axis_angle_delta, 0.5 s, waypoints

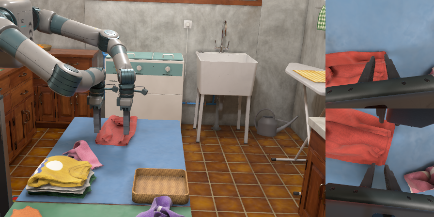R 472 -118 850, 0 0 -100, 0 -100 0, 30. L 609 -126 850, 0 0 -100, 0 -100 0, 31. Base. Camera 757 -1776 1476, 1 95 -30, 100 0 3

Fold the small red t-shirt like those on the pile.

right position: 0.3 -0.1 -5.6; rotation: 1.00 -0.01 0.00 3.9
left position: -0.3 -0.3 -5.5
base: 0.0 0.0 0.0
